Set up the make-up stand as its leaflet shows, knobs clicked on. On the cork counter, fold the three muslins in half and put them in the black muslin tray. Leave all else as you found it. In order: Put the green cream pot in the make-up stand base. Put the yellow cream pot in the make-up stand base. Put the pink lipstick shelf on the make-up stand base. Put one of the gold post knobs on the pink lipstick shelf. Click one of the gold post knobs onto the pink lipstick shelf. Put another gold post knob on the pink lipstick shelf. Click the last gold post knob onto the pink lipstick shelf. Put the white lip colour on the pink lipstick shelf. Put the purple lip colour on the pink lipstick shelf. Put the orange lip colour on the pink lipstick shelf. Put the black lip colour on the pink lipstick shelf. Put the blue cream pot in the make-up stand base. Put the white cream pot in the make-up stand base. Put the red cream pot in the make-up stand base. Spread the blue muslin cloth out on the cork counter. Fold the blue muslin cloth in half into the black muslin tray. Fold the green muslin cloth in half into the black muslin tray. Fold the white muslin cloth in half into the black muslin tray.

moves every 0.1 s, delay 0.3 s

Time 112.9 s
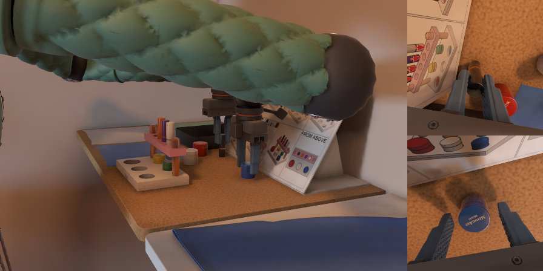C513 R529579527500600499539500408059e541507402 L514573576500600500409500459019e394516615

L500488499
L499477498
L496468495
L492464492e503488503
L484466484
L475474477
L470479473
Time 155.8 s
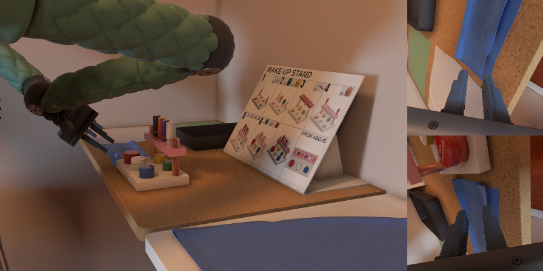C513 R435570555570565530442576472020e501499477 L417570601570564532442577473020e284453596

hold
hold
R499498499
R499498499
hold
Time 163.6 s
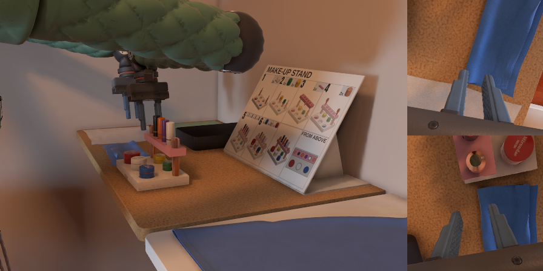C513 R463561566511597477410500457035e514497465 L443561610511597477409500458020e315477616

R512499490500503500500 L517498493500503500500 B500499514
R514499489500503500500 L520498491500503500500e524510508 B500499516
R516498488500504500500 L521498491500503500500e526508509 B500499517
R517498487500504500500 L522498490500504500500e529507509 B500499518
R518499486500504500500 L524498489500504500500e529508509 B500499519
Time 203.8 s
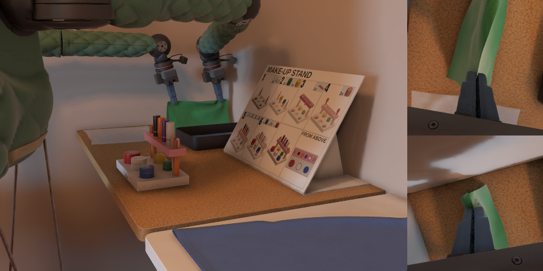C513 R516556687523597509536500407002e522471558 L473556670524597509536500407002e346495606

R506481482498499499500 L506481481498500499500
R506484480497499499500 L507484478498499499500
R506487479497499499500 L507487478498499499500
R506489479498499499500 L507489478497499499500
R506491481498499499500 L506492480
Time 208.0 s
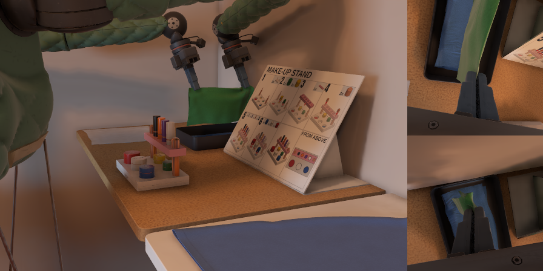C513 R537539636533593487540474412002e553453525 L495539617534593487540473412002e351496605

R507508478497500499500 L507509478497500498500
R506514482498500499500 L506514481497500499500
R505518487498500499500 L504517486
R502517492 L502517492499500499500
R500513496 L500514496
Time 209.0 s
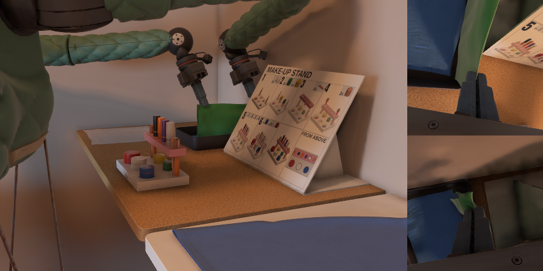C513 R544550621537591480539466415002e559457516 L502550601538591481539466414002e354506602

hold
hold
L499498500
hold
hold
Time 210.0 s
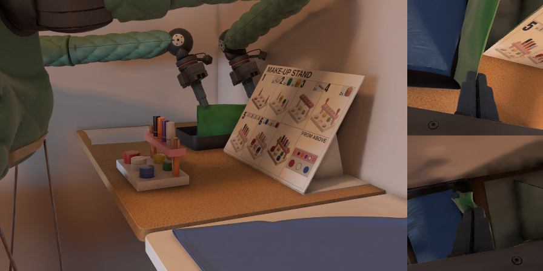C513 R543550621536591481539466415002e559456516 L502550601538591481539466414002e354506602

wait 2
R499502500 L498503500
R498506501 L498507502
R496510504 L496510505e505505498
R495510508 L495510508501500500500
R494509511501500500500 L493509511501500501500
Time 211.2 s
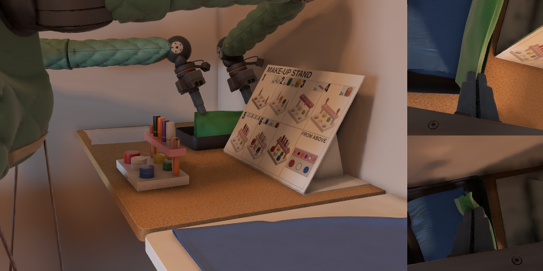C513 R541557626536591481539467414002e556460522 L499557607537591482539467414002e353508602

R493511511503499501500 L493511512504500501500
R494510511503500501500 L493511511504500501500
R494511511504500502500 L494511511504499502500
R494511511504500502500 L494511511503499502500
R494511511504500501500 L494511511503500501500
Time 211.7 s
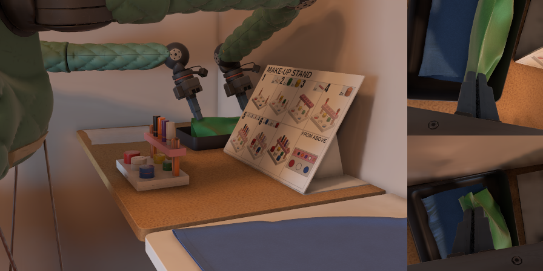C513 R538563632534593486541472413002e553463526 L496563614535593487540473412002e352509602

R494511511504500501500 L493511511504500501500
R494512510504500502500 L494511511504500502500e508500498
R494511510504500502500 L495511510504500502500
R495510509503500501500 L495510509504500501500
R495509508503500501500 L494510508503500501500
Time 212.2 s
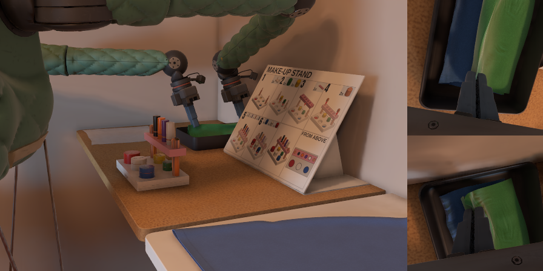C513 R536570639531595493541479411002e551468530 L494570620532594493541479411002e351510602

R495506506 L495507507
R497503504 L497504504501500500500
R498501502501500500500 L498501501501500500500
L499499500
hold
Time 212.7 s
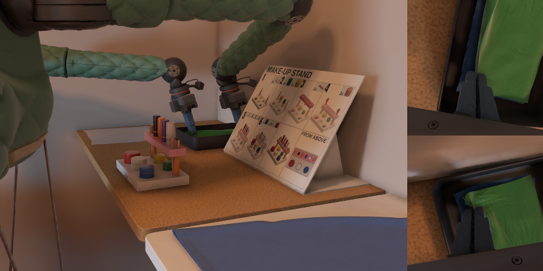C513 R533576644529596497541485410002e549472532 L491576625530595498541485410002e351510602

hold
R499498499500500500516 L499498499500500500516
R499498499
hold
hold
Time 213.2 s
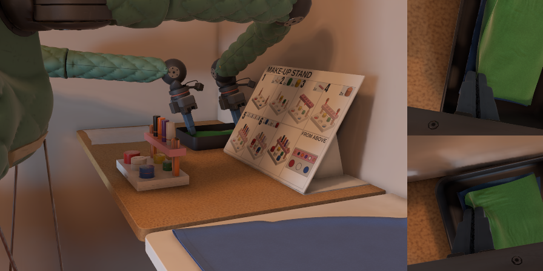C513 R533577645529596498542486410002e549472533 L491577626529596498541486410002e351510602

hold
hold
R497491498 L497491499501500500500
R495482498501500500500 L495482498502500501503
R493474498503500501500 L493474497502500501500
R492469497503500502506e500491500 L491470496502500501505
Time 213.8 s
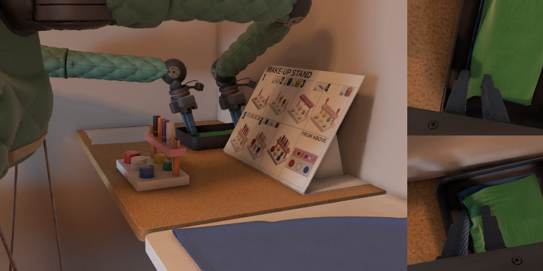C513 R533577645529596498542486410018e549472533 L491577626529596498541486410018e351510602

R491467497503500502500 L490467497503500501500
R489467498504500501515 L489467498504500502509e499481504
R486470498504500502500 L484471499504500502500e495481505
R482473499504500502507 L481474499504501502507
R478479500504501502500 L477479500504501502500
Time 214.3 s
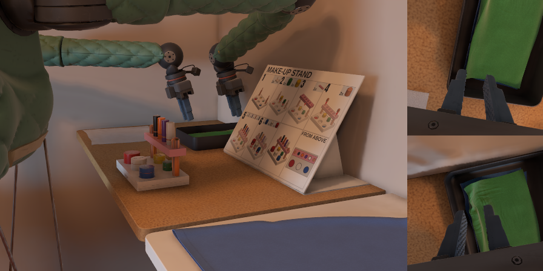C513 R529563644526596503542491410033e552466528 L487563625527596503542491409033e347503604

R478484501503501501504 L477484500503500501504
R482489500502500501500 L481489500502500501500
R486492500 L485492501
R493495499 L492495499
hold
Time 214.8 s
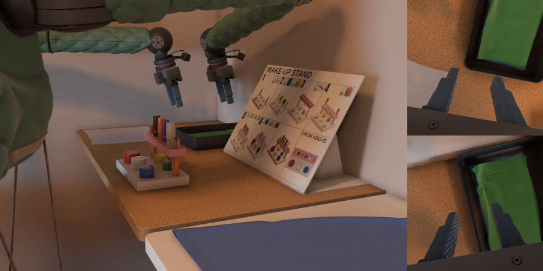C513 R520552644524597509541499409044e553461526 L477552625525596510541499409044e338494607

R499498499
hold
hold
hold
R489498501 L489499502
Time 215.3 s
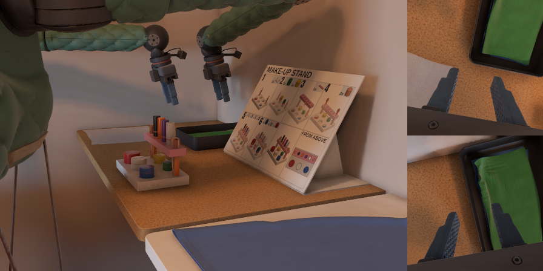C513 R518551644523597510542500409044e553460526 L475551625524597510541499409044e335492607

R478499504500501500500 L478499504
R466499507e481502526 L466500508501501500500e475503501
R460500509e478502529 L460500509e468503500
R456500509501501500500e476505530 L456501510500501500500e466503499
R457502509e475507530 L456503510e466505498
R458503509500501500500 L457503510500501500500e467505497
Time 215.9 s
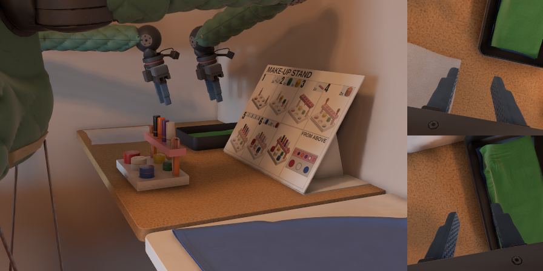C513 R509551646523597510541499409044e550460531 L466551627524597511541500409044e327493608

R458504509 L458504510e466507495
R457506509500501500500 L458506511500501500500e466507494
R458507508 L458508510e469506494
R459510508 L458510510
R459512508500501500500 L458512509500501500500
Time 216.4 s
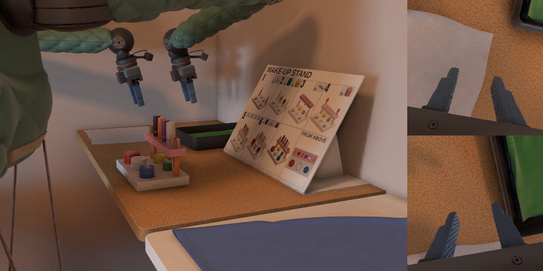C513 R487553651523597509539500408044e539460543 L443553633524596510539500408044e305493606

R460515508 L459515509
R461519508 L460519509500501500500
R465523507501501500500 L465523508e479511491
R469526506 L469528507500501501500
R476529504 L476529505
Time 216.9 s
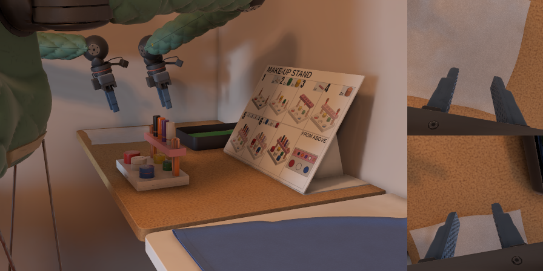C513 R465560656523597509538499407044e525464555 L421560638525596510538500407044e285496601

R484530502 L484529503
R492525500 L491524501500500500500
R497517500 L496517500
R499508499 L499508499
R500501498500500500500
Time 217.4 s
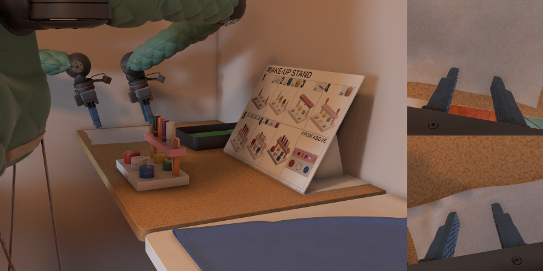C513 R450575659524597509537500407044e513473564 L406575642524597509536500407044e275502596

L501498499
R500498499
L501499499
hold
R502499499 L502499498
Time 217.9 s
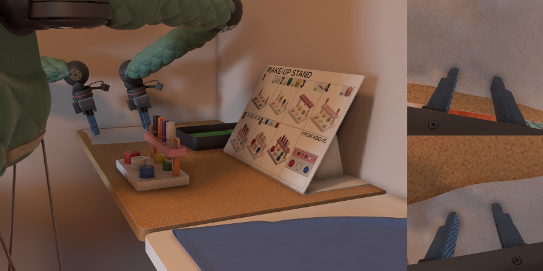C513 R449580659524597509537500407044e512476565 L405580643524597509536500407044e274504595

L503499498
R502499498
hold
hold
hold
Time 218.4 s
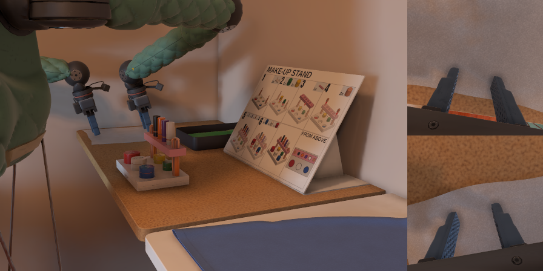C513 R449580660524597509537500407044e512477565 L405580642524597509536500407044e274505595

R501501499 L500501499
R501504499 L500504499
R501505499 L500505499e506502502
R500504499 L500504499e507503502
hold
hold
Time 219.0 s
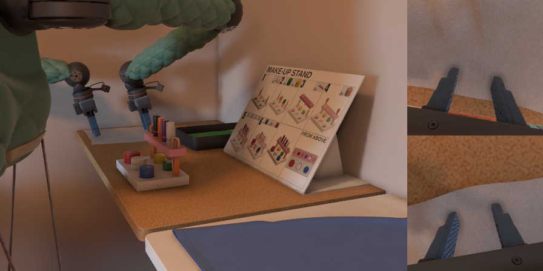C513 R449582659524597509537500407044e512477565 L405582642524597509536500407044e275505595

hold
R501501499500500500494 L500501499500500500494
hold
hold
hold
hold
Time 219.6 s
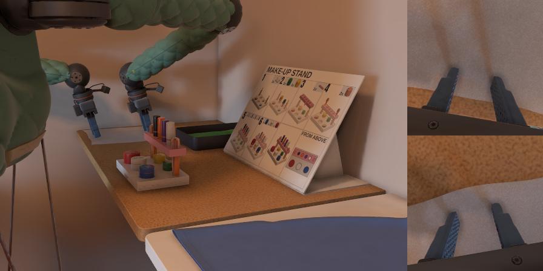C513 R449582659524597509537500407044e511478565 L405582642524597509536500407044e275505595

hold
R500501499500500500492 L501501498500500500492
hold
hold
hold
R501501498500500500493 L500501498500500500493
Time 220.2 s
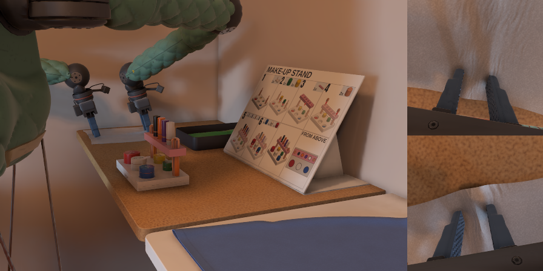C513 R449582660524597509537500407030e511478565 L405582643525596510536500407031e275505595

hold
hold
hold
R501501499500500500493 L500501499500500501493
hold
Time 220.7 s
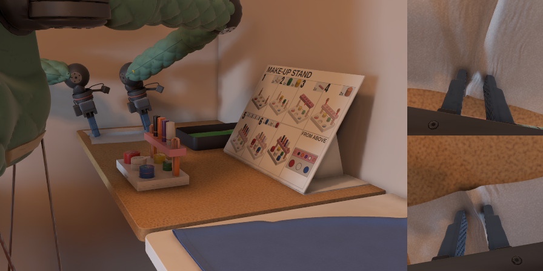C513 R449582660524597509537500407024e511478565 L405582642525596510536500407024e274505595

hold
hold
R501501498500500500492 L501501499500500500491
hold
hold
hold
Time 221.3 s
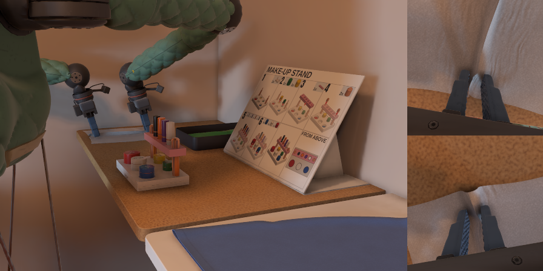C513 R449582660524597509537500407017e511478565 L405582642524597510536500407018e275505595

R501501499500500500495 L500501498500500500495
hold
hold
hold
hold
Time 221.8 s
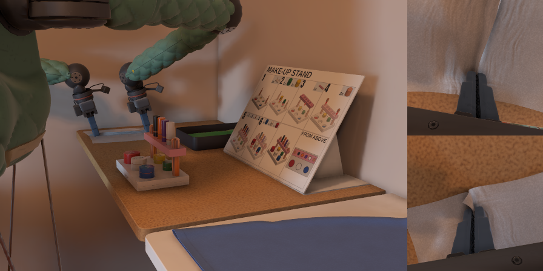C513 R449582660524597509537500407002e511478565 L405582642525596510536500407002e275505595

hold
R501494499 L500494499
R501486498 L501486499
R501476498500500500500 L501475499
R500468498e497488502 L501468498e504498502
R500465498e497486502 L501465498e505486505
R501466498 L501467498
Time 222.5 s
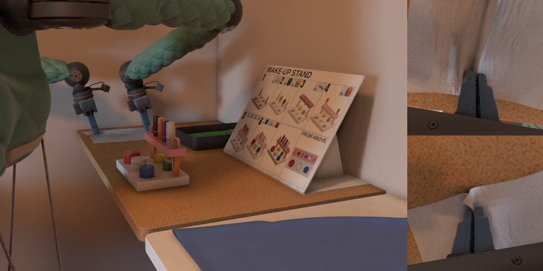C513 R449580660524597509537500407002e512477565 L405580643525596509536500407002e274504596

R501467498 L502466499
R501468499 L502468499
R501467499 L502467499
R503467498 L502468498e506488504
R506468497 L506468497499500500500e508487505
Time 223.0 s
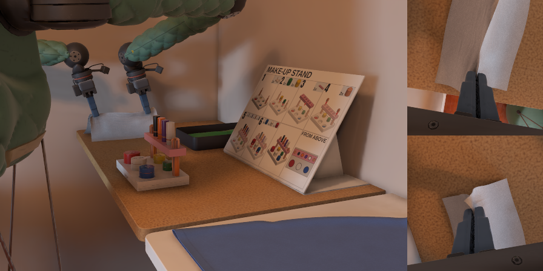C513 R449563659524597509537500407002e514467563 L406563642525596510536500407002e273496597

R511470495499500500500 L511469495
R517475493498500500500 L518475492499500500500
R523479492 L523479491499500500500
R527485491498500499500 L527485490498499500500
R529489489498499499500 L530489488498499499500
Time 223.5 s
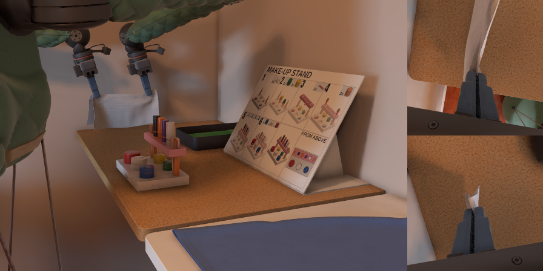C513 R451547658524597509537499407002e518458560 L408547642525597509536499407002e274488598

R529494488498499499500e510500492 L531494487498500499500e529502508
R530496488497500499500 L530496487498500499500e528502508
R529496488497500499500 L529496487498499499500
R529497487497499498500 L529497486497499499500
R528497487 L528497486497499498500
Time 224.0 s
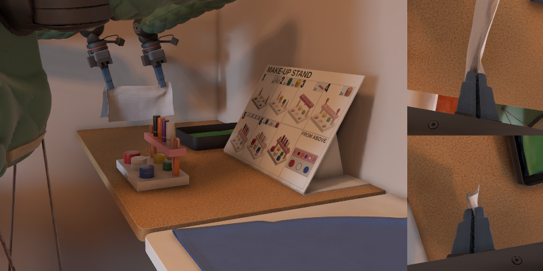C513 R465540654525597506538496407002e527454552 L423540637526597505537495407002e286486602

R529497487497499499500 L529497486
R529497487497500499500 L529497486498500499500e530505505
R528497486497500498500 L529498486497500499500e531503505
R527498486497500498500e508503492 L527498486497499498500
R526498487497499499500e508502492 L527498485497499498500
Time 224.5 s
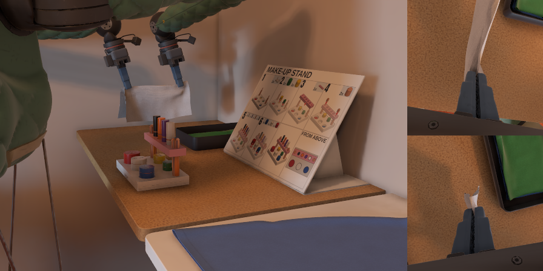C513 R481539648527596501539490408002e536453544 L438539630528596502538491408002e299488606

R528497487497499499500 L528497485
R528498486497499498500 L528499485498500499500
R526498487 L526498487497500499500
R521498489498500499500 L522498489497499499500
R516498491498500499500 L516498490
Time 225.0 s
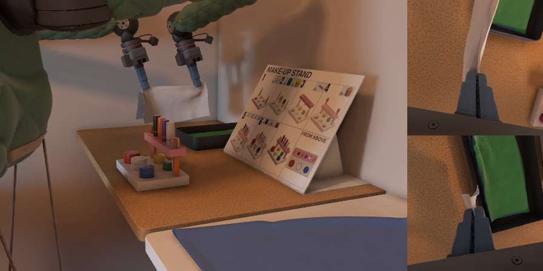C513 R497539641529596496539485409002e543452536 L454539623530595497539485409002e313488608

R511498494 L511498492499500499500
R505498496499500499500 L505498496
R501498498
hold
hold
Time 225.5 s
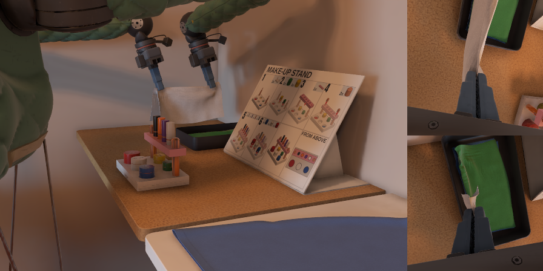C513 R508539636530595494540481410002e548453530 L466539617531595494539481410002e323490608

hold
hold
L498498499
R497498499 L497498499
hold
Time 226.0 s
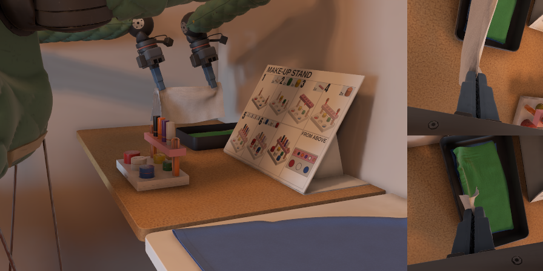C513 R509539636531595493539480410002e549453530 L466539617531595493539481410002e323490608

hold
hold
hold
hold
L498498499
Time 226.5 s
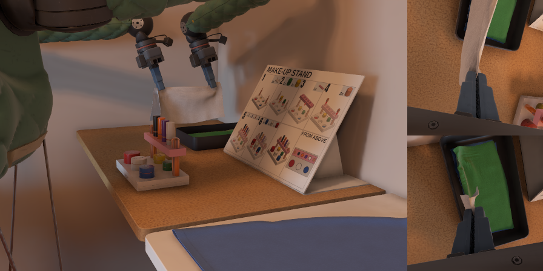C513 R508539636531595493539480410002e548453530 L466538617531595493539481410002e323490608

hold
hold
hold
hold
hold
R505498496 L505499496499499499500
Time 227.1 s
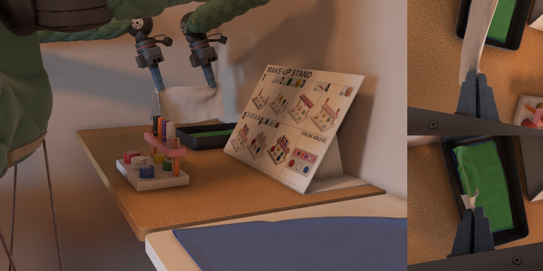C513 R508539636531595493539480410002e548453530 L466538617531595493539481410002e323490608

R512498493499500499500 L512499493
R519497490498499499500 L519499490498500499500
R522497488497499499500e503503497 L523497487497500499500
R524497487497500499500e503501496 L524498486497499499500
R524497488497500498500 L524497487497499498500e527504498
R524497488497499498500 L523497487497500498500
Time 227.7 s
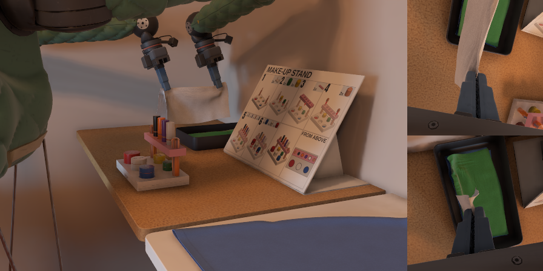C513 R515538633532594491540478411002e551453528 L472539614532594491539478411002e327491608

R524497487496499498500 L523497487497500498500
R525497487496500498500 L524498486497500498500
R524498488497500498500 L525498486497499498500
R525499488497500498500 L525498487497499498500
R524500488497500498500 L523500487497500498500
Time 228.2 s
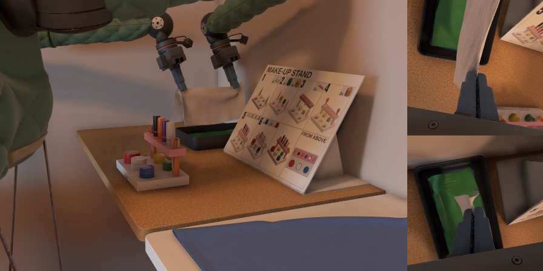C513 R528538627534593486540472413002e555452521 L486538608535593486539472412002e339493607

R521505490497500498500 L521505489497500498500e525511493
R518511492497500498500 L517512491497500499500e522512493
R511516494 L511516494498500499500
R505518496 L505518497499500499500
R501514499499500500500 L501515499
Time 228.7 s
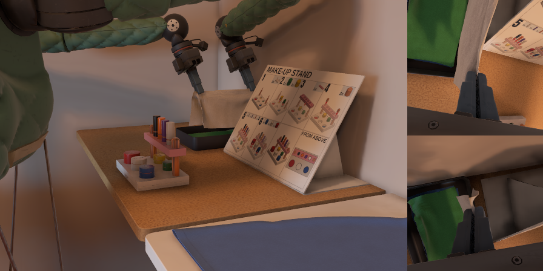C513 R542540621537591480539466415002e559453516 L499540602537591481539466414002e351496605

R500510499 L499511498
R499504499 L499504499
hold
hold
hold
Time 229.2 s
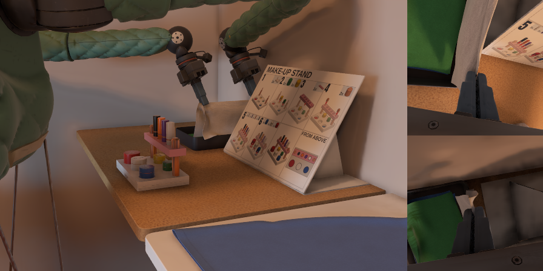C513 R544549620537590478539464415002e559457516 L502549601538590479539464415002e354502603

hold
hold
hold
R498498499
hold
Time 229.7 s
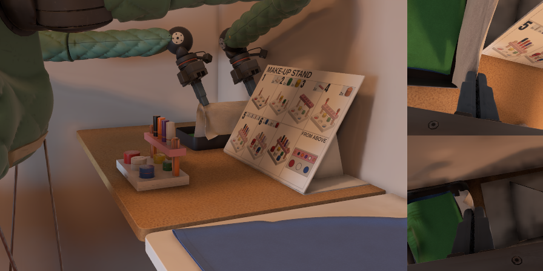C513 R544549620537590479539464415002e559457516 L502549601538590480539464415002e354502603

hold
hold
hold
hold
hold
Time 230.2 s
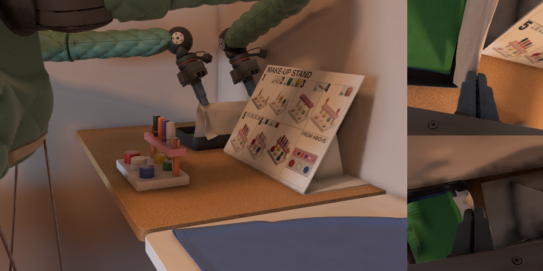C513 R544549620537590479539464415002e559457516 L502549601538590480539464415002e354502603

hold
hold
hold
hold
hold
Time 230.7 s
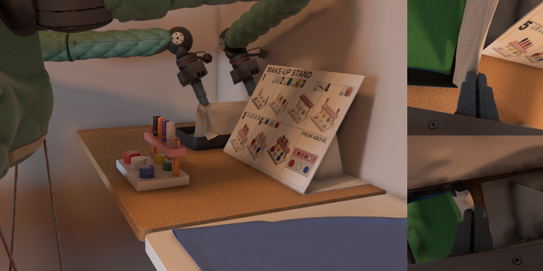C513 R544549620537590479539464415002e559457516 L502549601538590480539464415002e354502603

R498502500 L498502500
R498506502 L498507501
R497510505501500500500e491507517 L496511505
R495511508 L495512508501500500500
R493509511502500500500 L493510511502500501500
R492507513503499501500 L493507513502500501500
R493507514503499501500 L493506514502500501500
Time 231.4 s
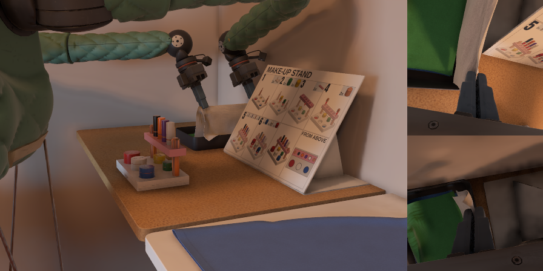C513 R544552621537590479539464415002e558458518 L501552602538590480539464415002e354504603

R493508513503500501500 L493507513503500501500e503501499
R493509513503500501500 L493509514504500502500
R493509512503500501500 L493509513503500502500
R493509512504500502500 L493510512503500501500
R493510513504500502500 L493511512504500501500
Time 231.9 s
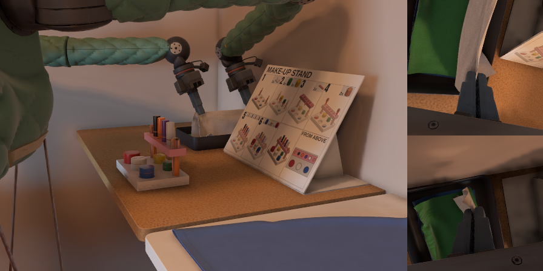C513 R540557629536592483540469414002e555461524 L498558609537592483539468414002e352504603

R494510512504500501500 L493511512504500502500
R493511512504500501500 L493511512504499502500
R494511512504500501500 L494511512504499501500
R494511511504500502500 L494511512504500501500
R494511511504500502500 L494511512504500502500
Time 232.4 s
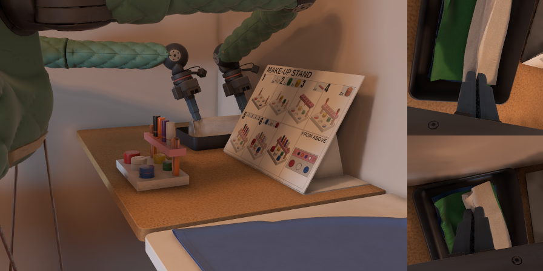C513 R537564636533594489541475412002e552465528 L495564616533594489540475412002e351505603

R494511511504500501500 L494511511503500502500
R494510510503500501500 L494510509503500501500e507503498
R494510508503500501500 L494509509503500501500
R495507506 L495506507
R497504504502500501500 L497505504502500501500
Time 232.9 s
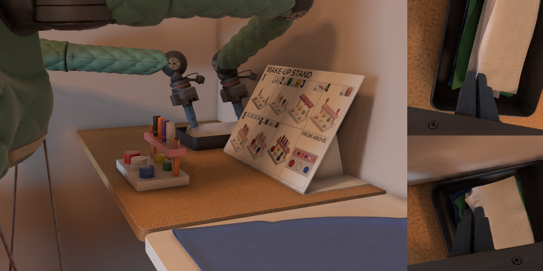C513 R535571643530595495541482411002e550469531 L492571623531595495541482411002e351506603

hold
hold
hold
R499498500
R499498500500500500516 L498499500500500500516
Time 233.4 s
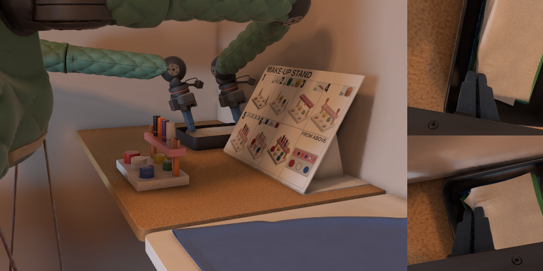C513 R533575646528596498541486410002e549472533 L491575627529596499541486410002e351506603

hold
L499498499
hold
hold
hold
